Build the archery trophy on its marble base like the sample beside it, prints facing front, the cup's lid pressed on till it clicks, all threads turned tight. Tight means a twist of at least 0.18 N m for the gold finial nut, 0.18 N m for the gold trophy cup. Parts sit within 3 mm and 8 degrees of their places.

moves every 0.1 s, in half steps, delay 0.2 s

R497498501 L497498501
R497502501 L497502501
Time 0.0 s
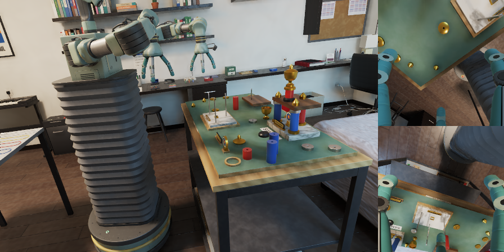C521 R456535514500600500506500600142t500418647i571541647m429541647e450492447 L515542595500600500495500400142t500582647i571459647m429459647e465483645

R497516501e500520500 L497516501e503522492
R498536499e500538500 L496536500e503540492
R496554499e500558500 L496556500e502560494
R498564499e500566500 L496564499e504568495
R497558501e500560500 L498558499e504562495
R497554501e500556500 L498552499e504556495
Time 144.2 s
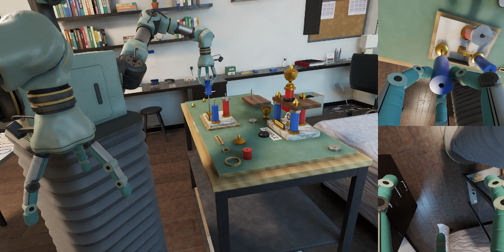C521 R442553331500600500565500576142t500418647i571541647m429541647e396510281 L517560552499600500578500437028t500524646i520489646m484491646e454479532

L498576499
L498562499t501485494i487514492m506504497
L497548501t501486495i488514493m505503498
L497532501
L497520501
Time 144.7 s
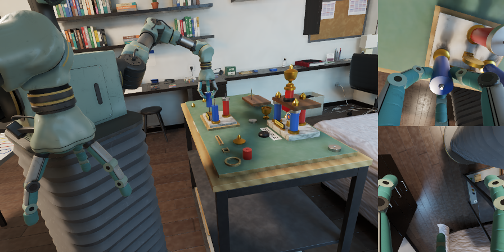C521 R442553331500600500565500576142t500418647i571541647m429541647e396510281 L517577552500600500578500437028t500524646i520488646m483491646e457486535

L497510501
Lt501485493i486515491m507505496
Lt501486494i488514493m505503498
Lt501487494
Lt501486494i486515491m507504497
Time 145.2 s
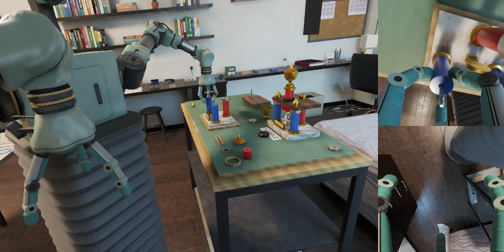C521 R442553331500600500565500576142t500418647i571541647m429541647e396510281 L517581552500600500578500437028t500524646i519488646m483491646e457488536

Lt501484493i485516490m510506496
Lt500492497i492508496m505503498
L498500499t500500501i500500501m499500500
Lt500502500i501499500m498499500
L498498499t500503500i503499500m497498500
L497486501t500503499i504499499m497498499
L498466499t500507500i508497500m491494500e492490497
L503440497t500515500i514493500m484490500
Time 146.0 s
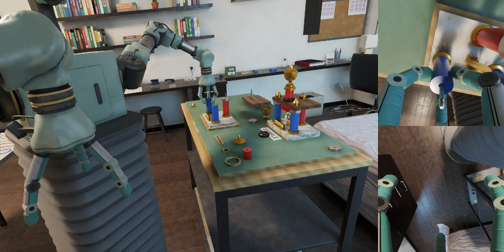C521 R442553331500600500565500576142t500418647i571541647m429541647e396510281 L518581552500600500578500437033t500527647i521487646m481490647e457488536

L515414488t500512500
L539406474
L569414457
L594440441
L613468431
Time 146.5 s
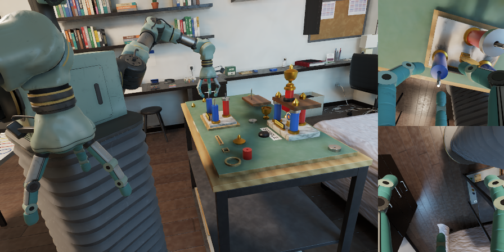C521 R442553331500600500565500576142t500418647i571541647m429541647e396510281 L521567550500600501578500437065t500541647i535480646m465480647e459481533

L618494428e603526476
L618516428e606544477
L608540433
L597566438
L587588444
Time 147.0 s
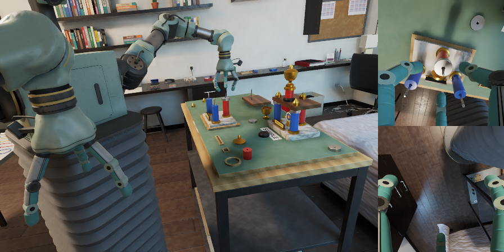C521 R443553331500600500565500576142t500418647i571541647m429541647e396510281 L545564535500600500578501437066t500541647i536480646m464480647e480486527

L580602451
L572602456
L563596461
L553580466
L539562474
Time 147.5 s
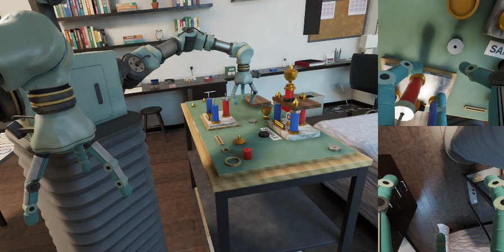C521 R443553331500600500565500576142t500418647i571541647m429541647e396510281 L564583524499600500578501437066t500541647i536480646m464480647e498504522

L526542482
hold
hold
hold
hold
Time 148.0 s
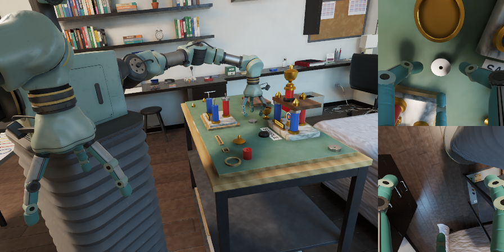C521 R442553331500600500565500576142t500418647i571541647m429541647e396510281 L571594520500600500578500437066t500541647i536480646m464480647e503515519

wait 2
Le507498494
Le505490493
Le510486491
Le508484490
Le510484489
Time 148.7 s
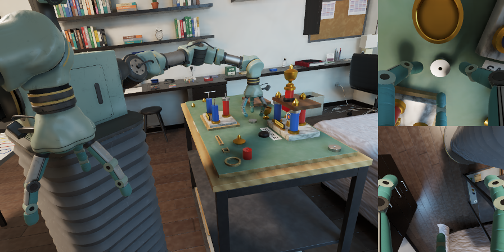C521 R442553331500600500565500576142t500418647i571541647m429541647e396510281 L571594520500600500578500437066t500541647i536480646m464480647e503514518

Le514476484
Le515476482
Le516474480
L496496499e516476478
Le518472475
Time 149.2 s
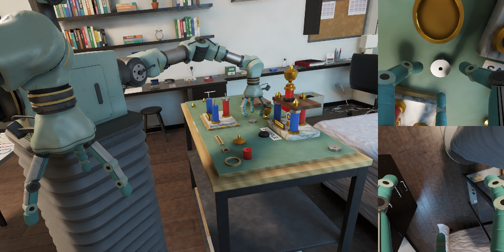C521 R442553331500600500565500576142t500418647i571541647m429541647e396510281 L571594520500600501578500437066t500541647i536480646m464480647e505508516

Le521474472
Le522474470
Le523476468
Le523478466
Le524480464
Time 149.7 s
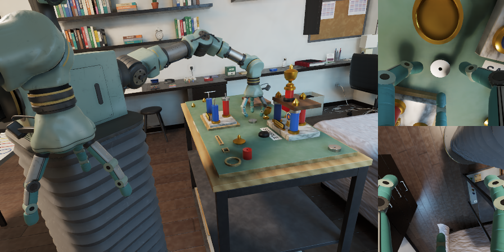C521 R442554331500600500565500576142t500418647i571541647m429541647e396510281 L571594520500600500578500437066t500541647i536480646m464480647e510501509

hold
hold
hold
hold
L496512500t500495500i496502500m505502500e508512495
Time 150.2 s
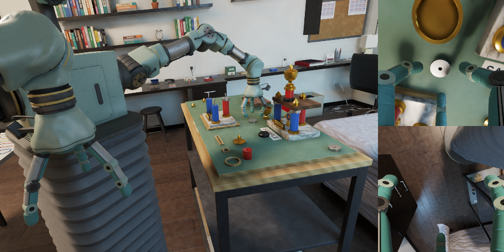C521 R442553331500600500565500576142t500418647i571541647m429541647e396510281 L571594520500600500578500437066t500541647i536480646m464480647e512498505

L496528500
L496540500t500495500i496502500
L496542500t500495500i496502500m504503500
L497534501t500495500i496502500m504503500
L496524500t500495500i496502500m504503500
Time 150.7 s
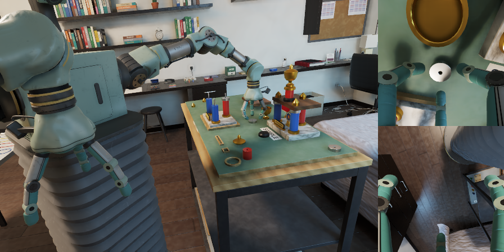C521 R442553331500600500565500576142t500418647i571541647m429541647e396510281 L571600520500600500578500437056t500535647i532482646m469482647e514502505

L496512500t500495500i496502500m505503500
Lt500495500i496502500m505502500
L496498499t500495500i496502500m504502500
Lt500495500i496502500m505502500
Lt500495500i496502500m504503500
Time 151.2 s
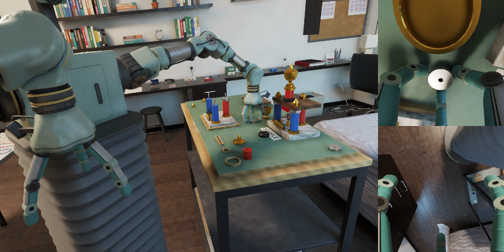C521 R442553331500600500565500576142t500418647i571541647m429541647e396510281 L571604520500600500578500437042t500527647i526485646m475485647e514505505

Lt500499500i496503500m501501500
Lt500497498i496503498m505504498
Lt500493497i491506496m511507496
Lt500488495i487508494m515509493
Lt500489496m514508494
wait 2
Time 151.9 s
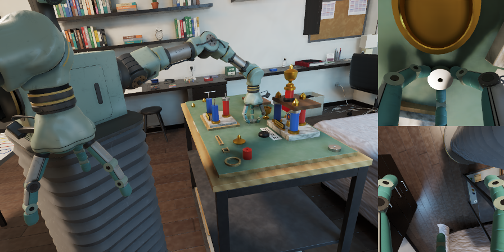C521 R442553331500600500565500576142t500418647i571541647m429541647e396510281 L571604520500600500578500437036t500525646i523487646m477487646e514506505

L496472500
L490446503
L477412511
L456394520
L440382531
L428380540
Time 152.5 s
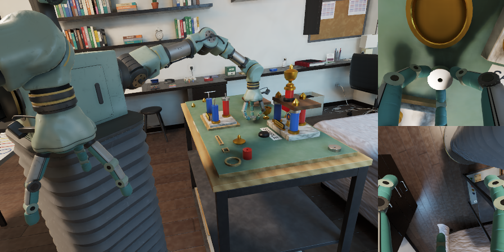C521 R443553331500600500565500576142t500418647i571541647m429541647e396510281 L570596521500600500578500437036t500525646i524487646m477487646e511495506

L425380543
L424384544499500502500
L421388548e435416502
L414400549e431424502
L400424557e426436509
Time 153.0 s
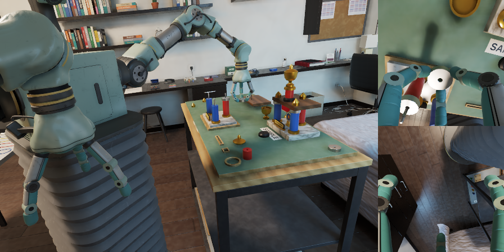C521 R442553331500600500565500576142t500418647i571541647m429541647e396510281 L556571529501600500578499437036t500525646i524487646m477487646e497474508

L387450563
L378474570
L378488570
L386496567
L402502558
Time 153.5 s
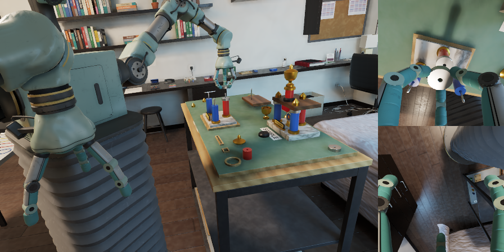C521 R442553331500600500565500576142t500418647i571541647m429541647e396510281 L534559542501600500578499437036t500525646i524487646m477487646e479463513

L430516538
L460528522
L483526506
Li486506494
L497502501
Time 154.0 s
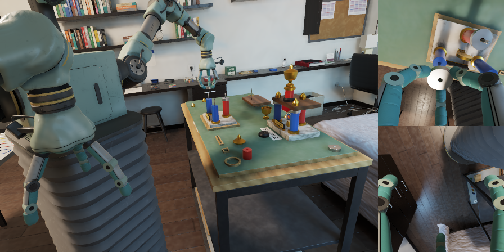C521 R442553331500600500565500576142t500418647i571541647m429541647e396510281 L518562551500600500578500437036t500525646i524487646m477487646e471464518

hold
hold
hold
L498498499
L498502499
